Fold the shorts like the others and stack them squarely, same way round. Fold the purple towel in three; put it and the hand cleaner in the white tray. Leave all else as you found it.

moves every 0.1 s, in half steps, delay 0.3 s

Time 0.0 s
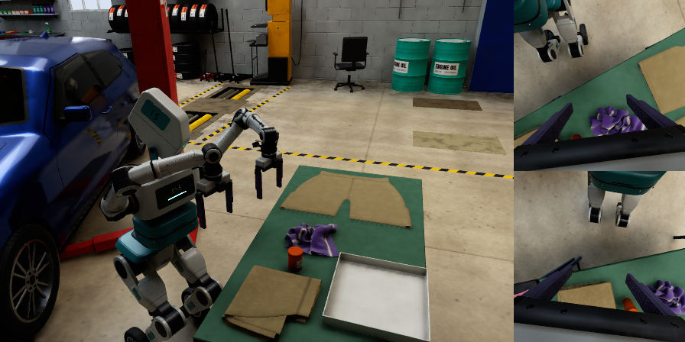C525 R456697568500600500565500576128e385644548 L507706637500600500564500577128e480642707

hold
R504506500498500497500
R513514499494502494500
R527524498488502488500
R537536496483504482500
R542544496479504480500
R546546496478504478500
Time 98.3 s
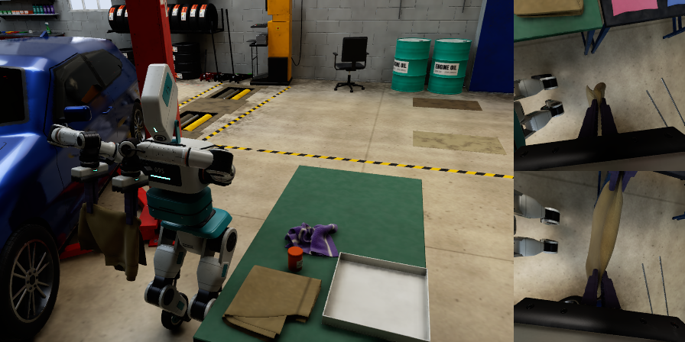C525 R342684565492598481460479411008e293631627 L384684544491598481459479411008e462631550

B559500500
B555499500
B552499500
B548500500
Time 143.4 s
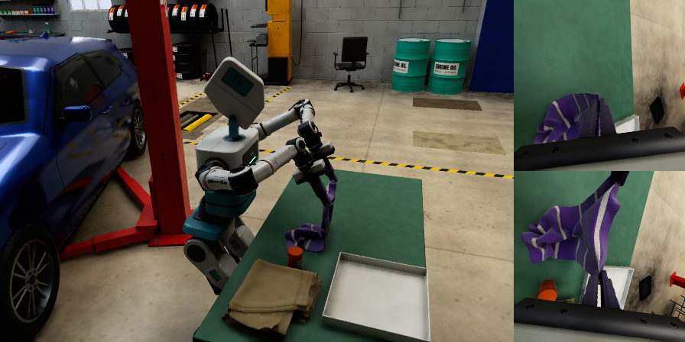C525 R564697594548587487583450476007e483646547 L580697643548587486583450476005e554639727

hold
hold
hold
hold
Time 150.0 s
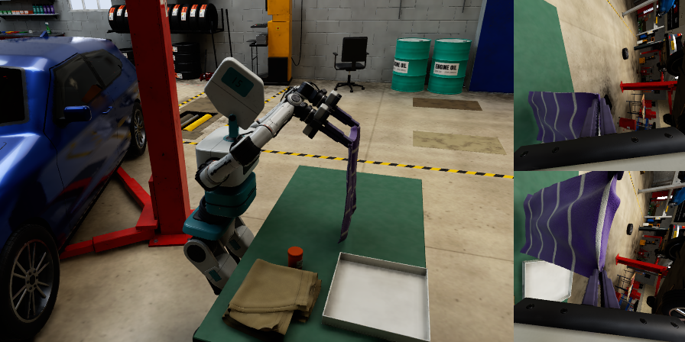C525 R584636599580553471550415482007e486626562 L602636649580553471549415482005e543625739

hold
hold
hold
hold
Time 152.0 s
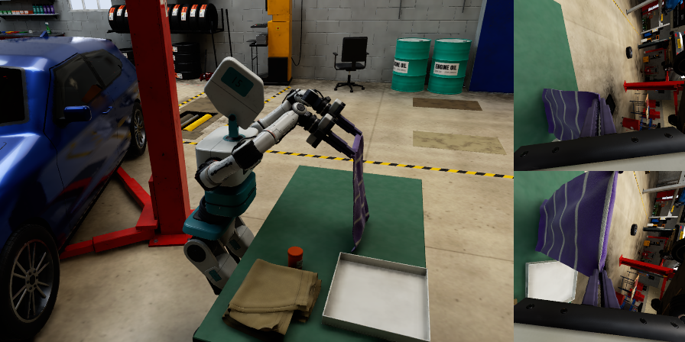C525 R586647598578556472553417481007e488629561 L604647651578556472553417481005e546629741

R455528515503500510500 L456528517505500509500
R458532516504500511500 L459532517506500510500
R458536516505502513500 L459536517505500513500
R460540515505502513500 L459540517505500513500
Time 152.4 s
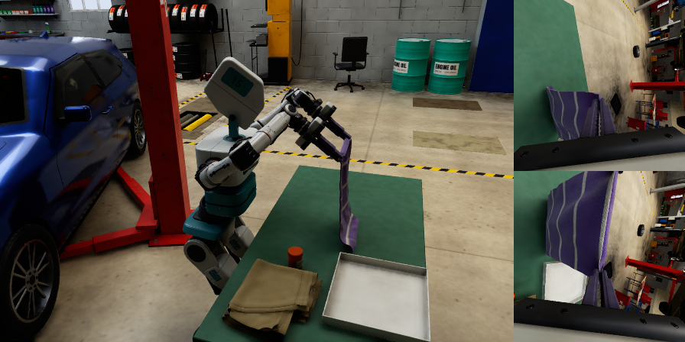C525 R575653602574561473558421479006e485628559 L594653654574561473558421479005e545629745

R462540514503500512500 L461542516505500513500e496500509
R462542514503500512500 L463542515505500513500
R462542514505500513500 L463542515505500513500
R462544514505500513500 L463542515505500513500
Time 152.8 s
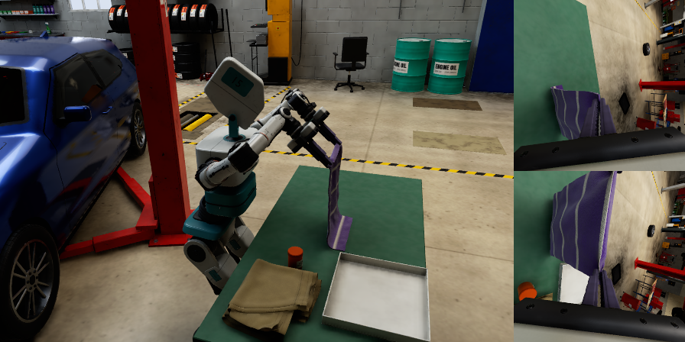C525 R566661605569568476564427476006e484629557 L585661658569568475564427477005e544630748

R462544514505500513500 L463544515505500513500
R462544514504500514500 L463544515505500513500
R462542514504502514500 L463542515505500513500
R463542515504502514500 L463542515506500515500
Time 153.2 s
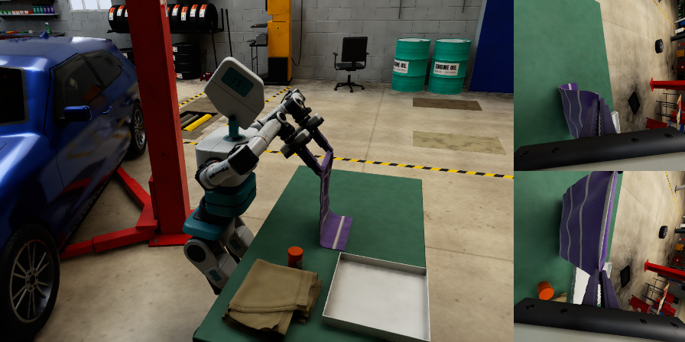C525 R557671608562575478571434474006e484631556 L576670661562575477570434474005e544631750

R463542515506500515500e501504497 L461542516507500517500
R462542514507500517500e500506496 L461542516506498518500
R462542514505500516500e503506498 L462542514505500516500
R462544514505500516500 L463542515506500515500
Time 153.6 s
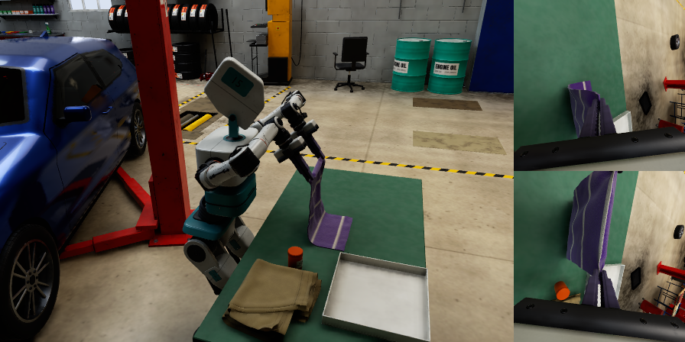C525 R550679611556581480576441472006e485633555 L569679664556580480575441472005e545633751

R462542514505500516500 L463542515507500517500e503504501
R462542514507500517500 L462544514507500517500
R463544515507500517500 L463542515506500515500
R464544514505500516500 L464544514506500518500
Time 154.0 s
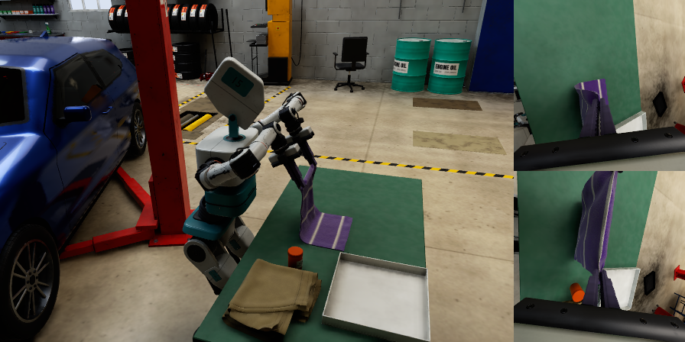C525 R540690615545588484583452470006e485634554 L559690667545588484583452470005e546635751

R466544513505500516500 L466544513506500518500
R466546513506500518500 L466546513507500517500
R465546511507500519500 L466546513508500518500
R466546513508500518500 L466546513507500519500
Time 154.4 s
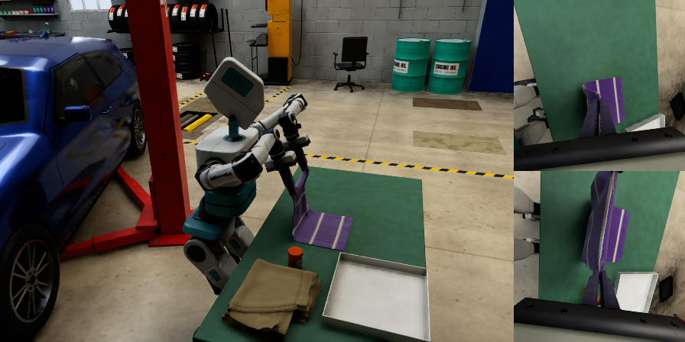C525 R532699618534593488588464468006e487637554 L551699670534593488588464468005e548637751

R468546512508500518500 L469546514507500519500e509518499
R471544510506500518500 L470544513506500518500e508516498
R473542509505500516500 L471542510506500518500e510518497
R477536509505500513500 L477534509505500513500
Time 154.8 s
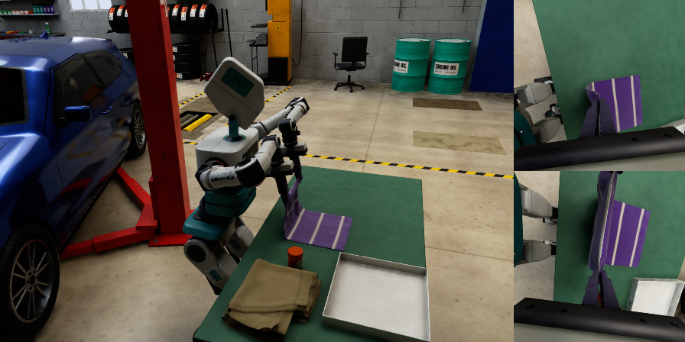C525 R524710620521598493592478467006e490642553 L543710673521597492592477467005e550641750

R482528506504500511500 L483526507504500511500
R488518503502500508500 L489518504502500508500
R492510502501500506500 L493512504503500505500
hold
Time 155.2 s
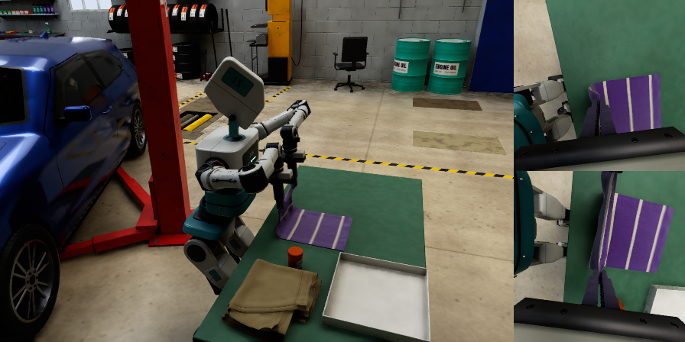C525 R519718622510599497593489466006e492647552 L538718675510599496593489466005e552645749

R500502500
L500500500
hold
hold
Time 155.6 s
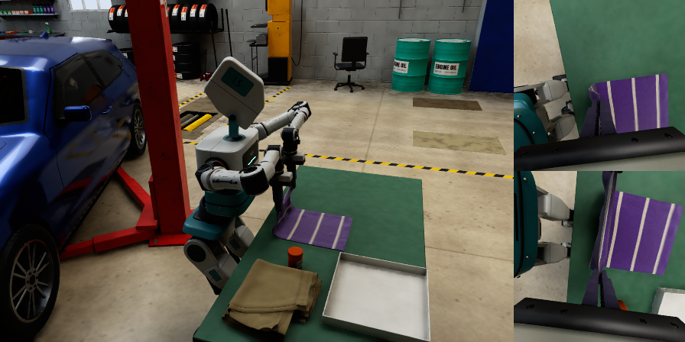C525 R517720623507600498594493466006e493649552 L536720675507600498594492466005e553647749

hold
hold
R503506498502500503500 L504508500500500504500
R509516495503500505500 L511516498502500508500
R517524493503500510500 L518524494503500510500
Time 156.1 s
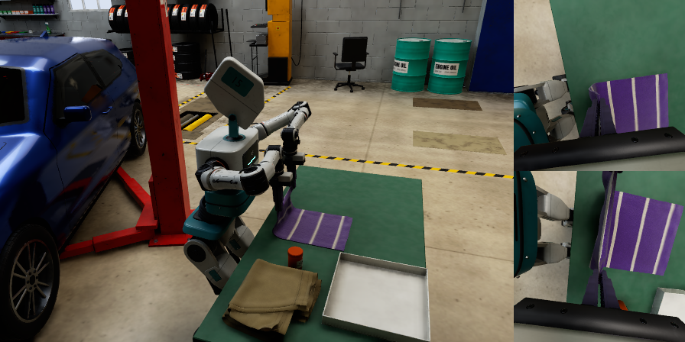C525 R517720623507600497594493466006e493649552 L536720675507600498594492466005e553647748

R524528490504500514500 L525528492504500511500
R531530489505500513500e508520502 L532530491505500513500
R534530487504500511500 L535530489504500511500
R532530488502500508500 L535530489503500510500
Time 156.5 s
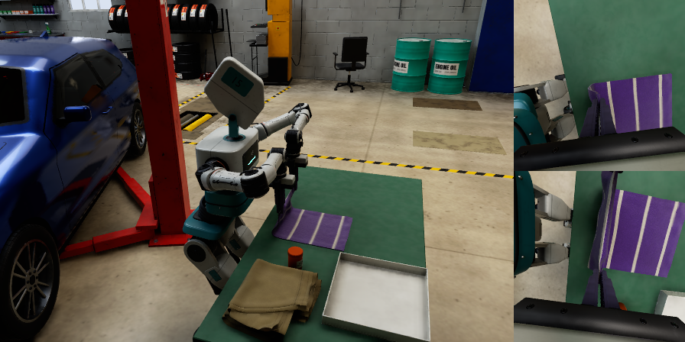C525 R519723622502600499594498466006e494652551 L538724675503600499594497466005e554650748

R531534489501500506500 L533534490504500507500
R531538489502500503500 L529538490502500503500
R529542490501500502500 L527540491
R523542491 L525542492e506516490
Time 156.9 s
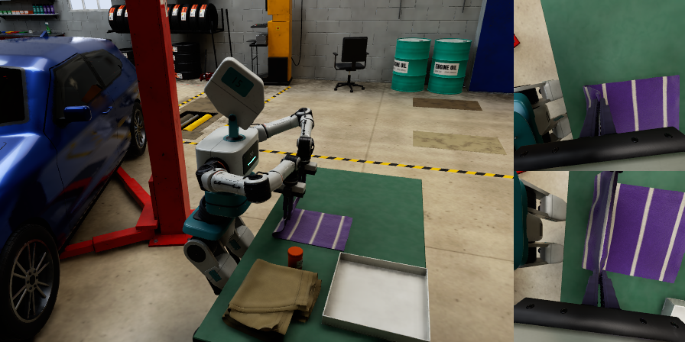C525 R526730620493600502594507466006e496657552 L546730672493600502594507466005e556655745

R521544492498500497500 L521544492499500498500e505512488
R519544493498500492500 L519544493498500492500
R515542494497500490500 L514542496497500490500
R507536496497500490500 L508536498495500491500
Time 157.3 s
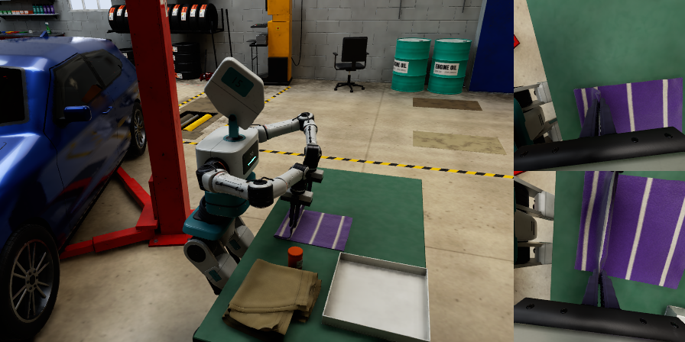C525 R532739618491600503594510466006e498663553 L552739670491600503594509466005e558660742

R503528498497500490500 L506528499496500493500
R502520499 L502520499499500494500
R502512499498500497500 L500512500500500496500
R502508499
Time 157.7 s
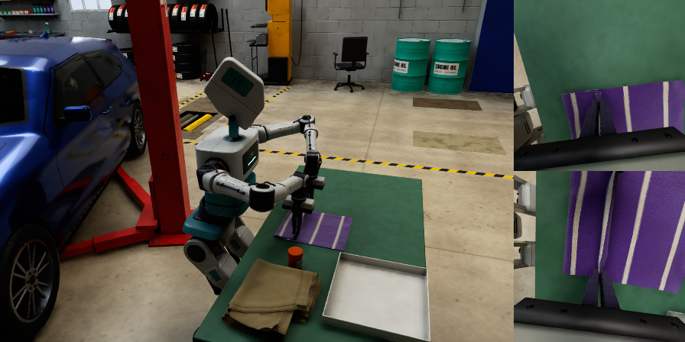C525 R536749617497600501594504466006e499667553 L555749669497600501594503466005e559663741

hold
hold
R500494500 L500492500
R500482500 L501480502
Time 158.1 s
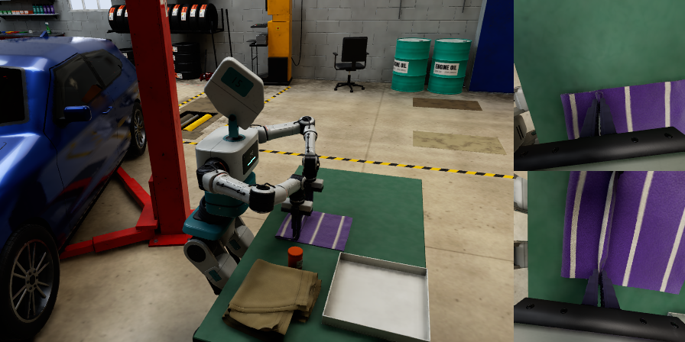C525 R536751617500600500594500466006e499668553 L555751669500600500594500466005e559665741

R498468501 L498466501
R494456501 L495456503
R491452501 L490452503
R489452504 L489452504
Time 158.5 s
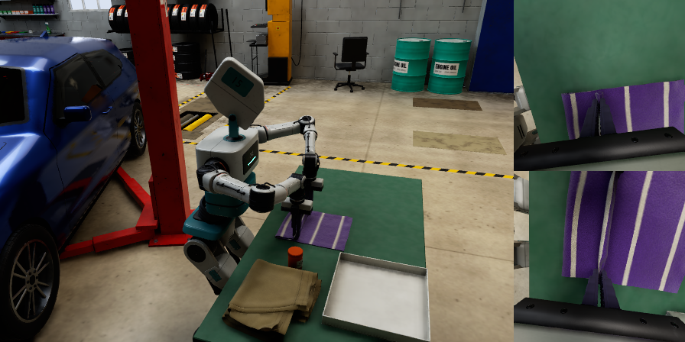C525 R536749617500600500594500466006e499667553 L555749669500600500594500466005e559664742

R484454505499500498500e493468500 L487454505499500498500e492472510
R481456507498500497500 L482456508498500497500e491472508
R476458510498500497500 L474458511500500496500e491474512
R468460512498500497500 L468460512500500496500e491476512
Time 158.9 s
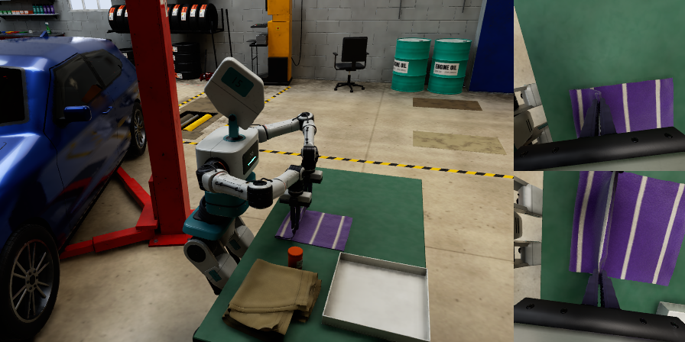C525 R534741617500600500594500466006e497662552 L554740669500600500594500466005e558659744

R463466513498500497500 L464466514498500497500e490480511
R462474514498500497500 L463474515498500497500e491482512
R458480516498500497500 L459480517500500496500
R455484518498500497500 L456484517500500496500
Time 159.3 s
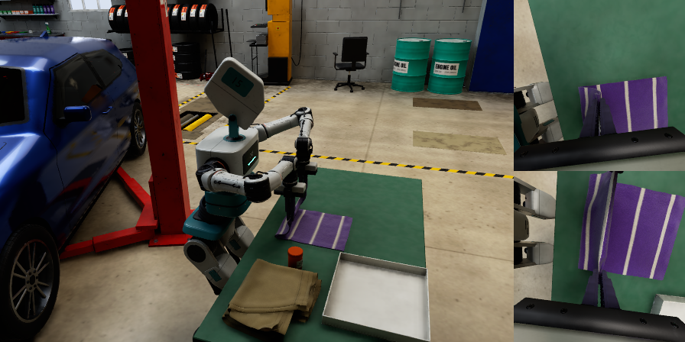C525 R528730619504600499594496466006e495655552 L548730672504600499594496466005e556653746

R454490516498500497500 L455490518
R455494518 L453494519499500498500
R453504519499500498500 L453504519
R455516518500500500500 L457516518
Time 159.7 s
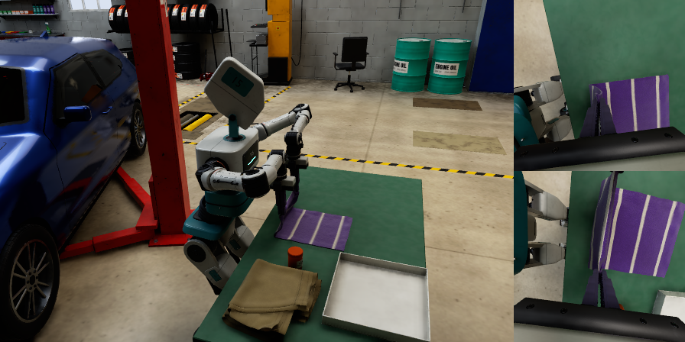C525 R520725622506600498594493466006e494651552 L540725675507600498594493466005e554649749

R473526509501500506500 L474526511502502503500
R496532500504500511500 L494532501503500510500
R519528493506500515500 L518528492506500515500e508520498
R536520486505500516500 L536520486506500515500e506518499
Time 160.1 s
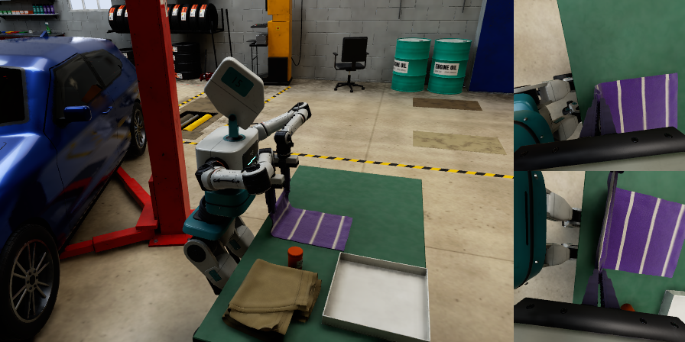C525 R510725626509600497594491466006e495649554 L529725678508600497594491466005e553648749

R543514482505500516500 L542514484505500513500e507520496
R543512482505500513500 L545512485504500511500e506514494
R543514482505500509500 L545514485503500510500
R542518484502500508500 L544516483502500508500
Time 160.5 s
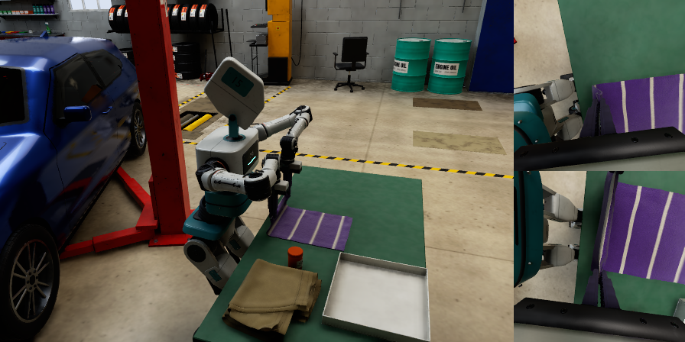C525 R512731625498600500594502466006e496656552 L531731678498600501594502466005e555653748

R542524484501500506500e510512506 L540522485503500505500
R539528484 L538528486502500503500
R536532486 L536534486
R532538488498500497500 L532538488498500497500
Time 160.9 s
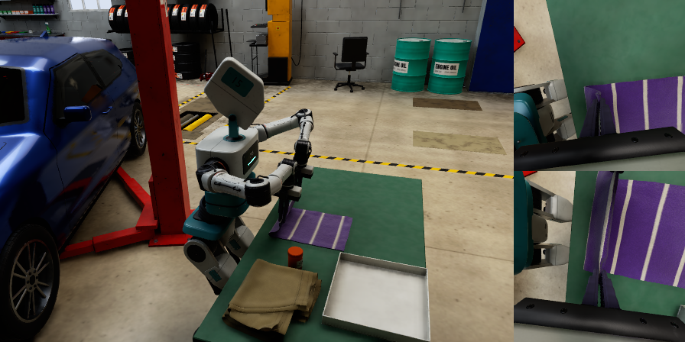C525 R520734622490599504593510466006e496660552 L540734675491600503594510466005e557657746

R529540490498500492500 L529538490498500492500
R524536490496500489500 L527536491497500490500
R520532490495500487500 L523530491496500489500
R518524492495500487500 L518524494495500487500
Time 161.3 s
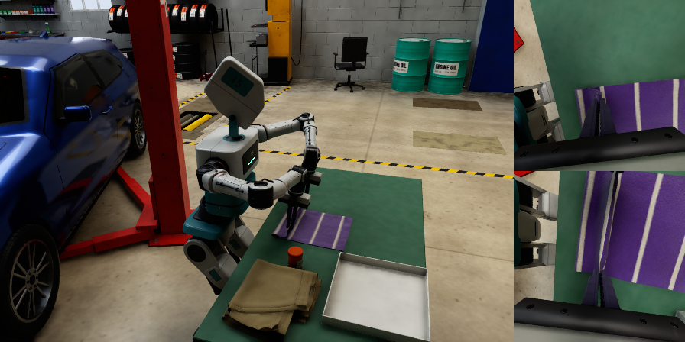C525 R529741619488599504593513466006e498664553 L548741671488599504593512466005e558661742

R513516495497500490500 L511516496496500489500
R508510498499500494500 L508510498
L504504500499500498500
L502502499499500498500
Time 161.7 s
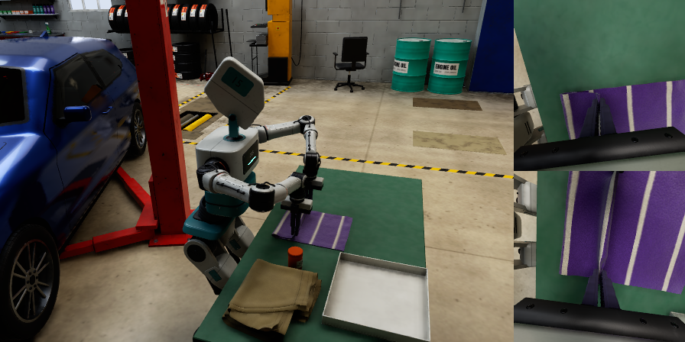C525 R535749617498600501594503466006e499667553 L554749669498600501594503466005e559664742

hold
L500500500
R502500499498500501510 L500500500500500500511
R503504498 L504502500
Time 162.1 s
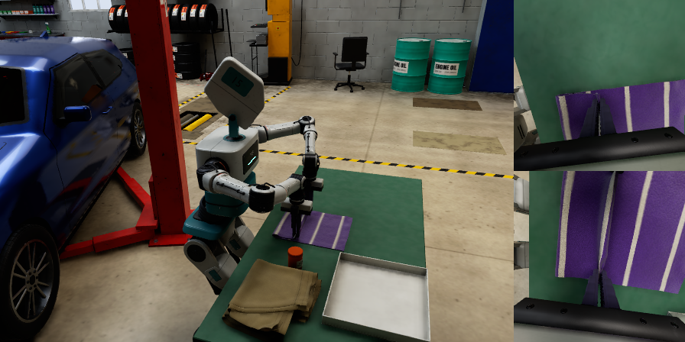C525 R536750617500600501594500466006e499667553 L555750669500600500594500466005e559664742

R505506497500500500526 L506504499500500500527
R509504495 L510504497
R511502496500500500531 L511504496500500500540
R514502496 L513502495
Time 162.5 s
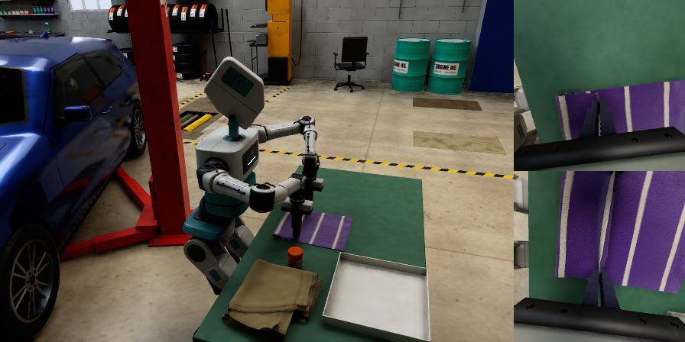C525 R536750617500600500594500466006e499667553 L555751669500600500594500466005e559665742

R516500495 L515500494
R515500494 L517500493
R515500494 L515500494
hold
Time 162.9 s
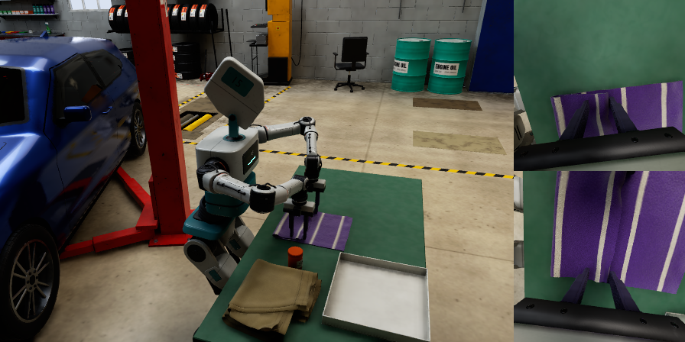C525 R538751616499600500594501466048e500668553 L558751668500600500594500466048e559665741

hold
hold
R510490497 L510490497e500490496
R521480492 L521480492e500486496
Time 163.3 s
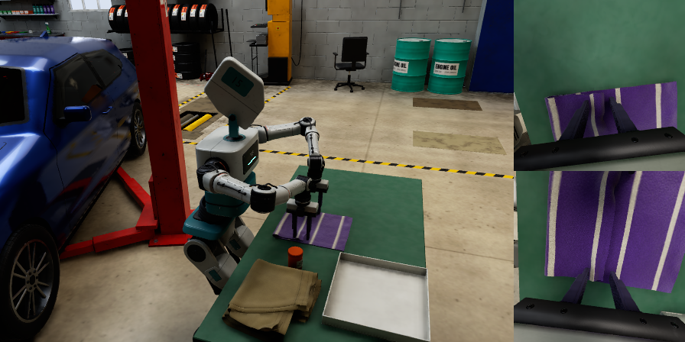C525 R541751614499600500594501466048e500668554 L561751667500600500594500466048e560666740

R532476488 L532476488e500486488
R544478483 L544478483
R554486477e513492513 L552486478501500502500
R561494473501500502500e518494519 L558494477
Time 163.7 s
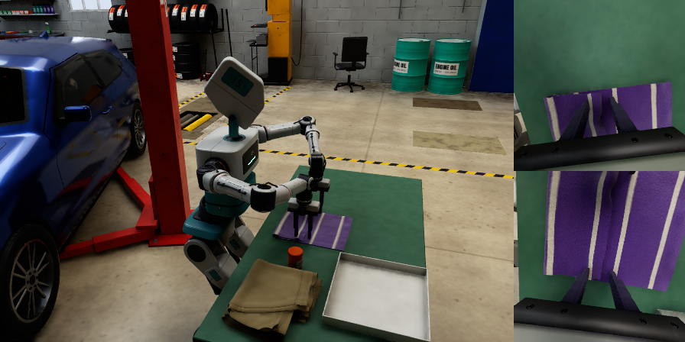C525 R543749614500600500594500466048e500667554 L563749666500600500594500466048e560664739

R564498474e518504519 L563498477501500502500
R564500471501500502500e524508525 L565500476501500502500
R566500470 L565500476501500502500
R564500471500500500500 L565500476
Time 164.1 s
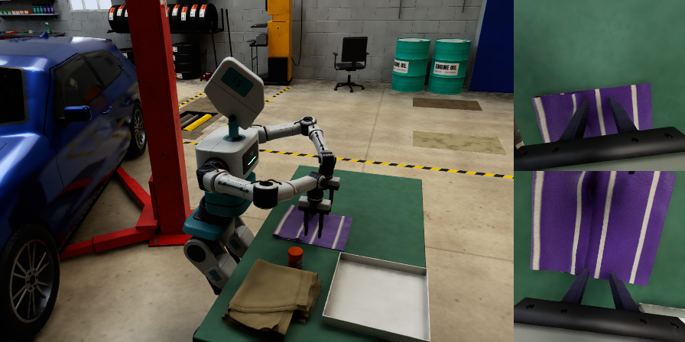C525 R555746609499600500594502466048e503666557 L574746662499600501594501466048e560663734

R564506474500500500500 L563506477
R559512474 L559512479
R546520480 L548520483
R532524488 L533524490499500498500
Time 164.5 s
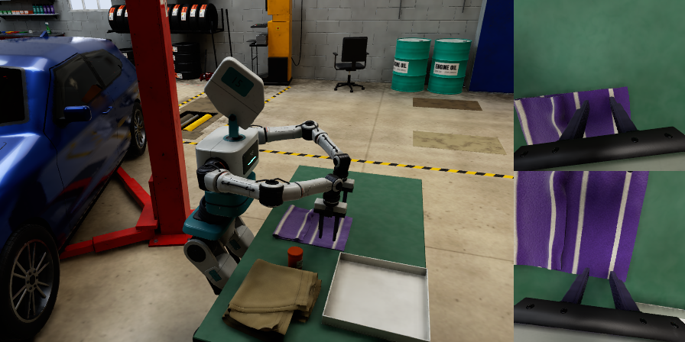C525 R570746603497600501594504466048e508668563 L589746657496600501594504466048e561666724

R518528494 L519526493
R510528497 L510526497
R503522498 L503522498
R502514499 L500514500
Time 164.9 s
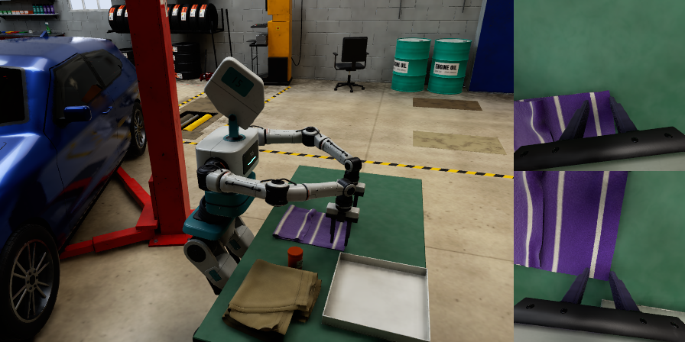C525 R580750599496600502594504466048e513672571 L599750653496600501594504466048e561671715

R500506500 L500508500
hold
L500504500
hold
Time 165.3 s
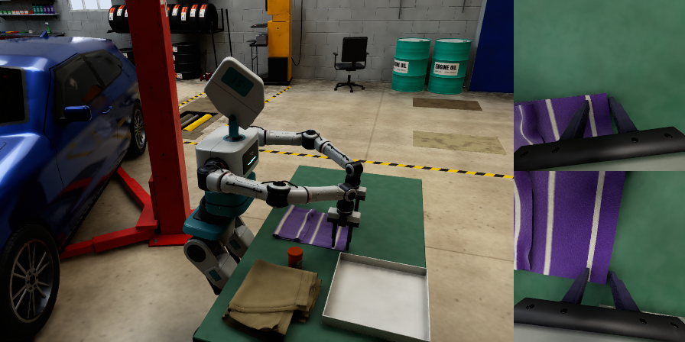C525 R581754599497600501594504466048e514674572 L601754653497600501594503466048e561673713

R500504500500500500492 L500504500500500500490
L500504500500500500490
L500504500500500500490
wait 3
R500504500500500500490 L500504500500500500490
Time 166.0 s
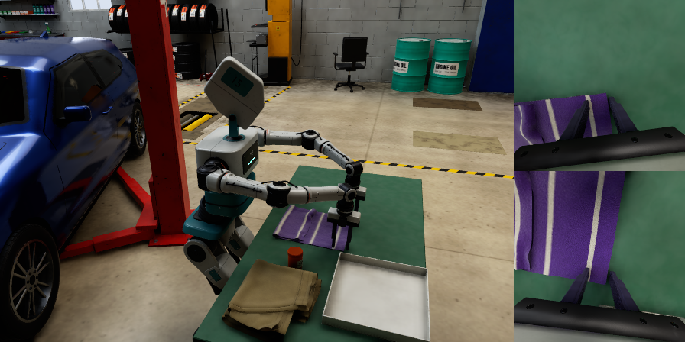C525 R581754599497600501594503466048e514674572 L600754653497600501594503466042e561673713

R497504499500500500490 L498504501500500500490
R494506501500500500490 L495504503500500500490
R491506501500500500490 L493504504500500500490
R492504502500500500492 L490504503500500500490
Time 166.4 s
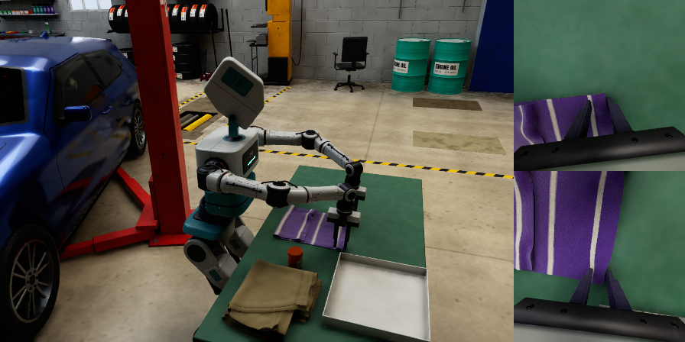C525 R581754599497600501594504466031e514674572 L600754653497600501594504466038e561673713

R490504503 L490504503500500500490e502492508
R490506503498500501494 L491504505500500500491
R488506503 L491504505
R489506502 L491506505502500499495
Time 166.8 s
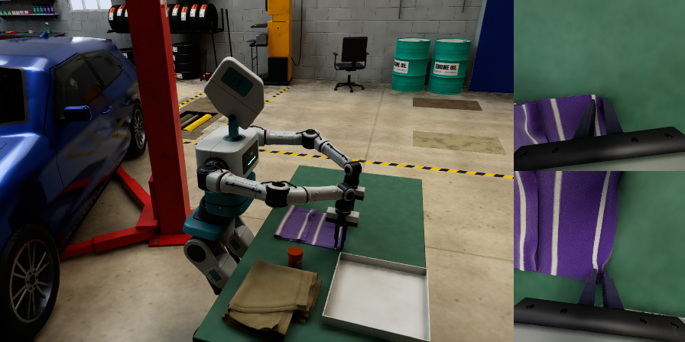C525 R580754599497600502594504466014e513674571 L599754653496600501594504466018e561673715

R489506502 L491504505502500499495
R489506502 L491504505501500502500
R489506502 L494506506
hold
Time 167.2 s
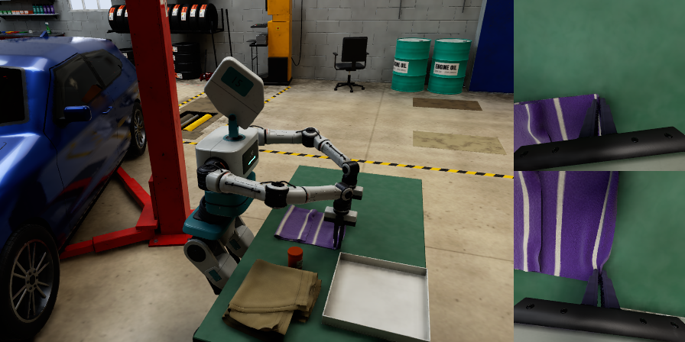C525 R578754600497600501594503466007e512673569 L597754654497600501594503466007e561672717

L498504504
hold
hold
hold
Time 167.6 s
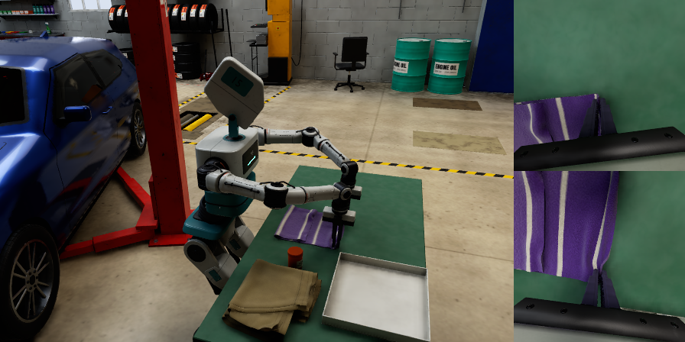C525 R577754600497600501594503466007e512673568 L596754655497600501594503466007e561671718

R496498500500500500500 L499496503499500498500
R496488500498500497500 L498486504500500496500
R494472501498500492500 L497472502499500494500
R492460502497500490500 L495462503497500490500
R489456504496500489500 L491458505496500489500
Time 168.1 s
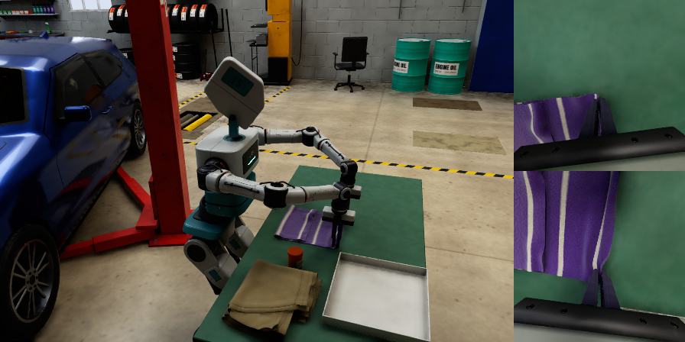C525 R576754601497600501594503466007e512673568 L596754655498600501594503466007e561671719

R485458506495500487500 L486458508495500487500
R482460508494502485500 L482458508494500485500e496466540
R478460511494502485500 L478460511495500484500e493464539
R477464512494500485500 L475464513495500484500e491468540
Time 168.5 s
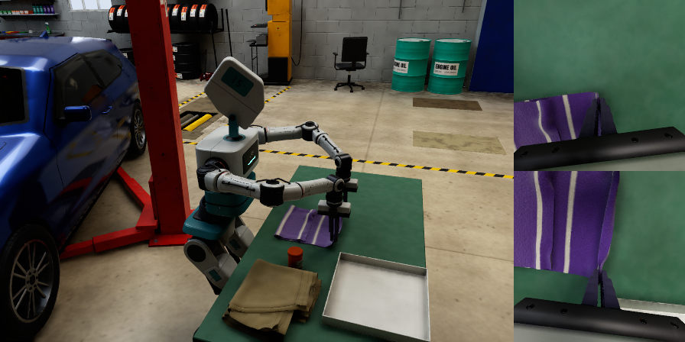C525 R575746601505600498594495466007e508668563 L594746655505600498594495466007e561666724

R475468513494500482500 L475468513493500483500
R475474513495500484500 L476472514493500483500
R477478512495500487500 L478478513495500487500
R482484508495500491500 L483486510497500490500
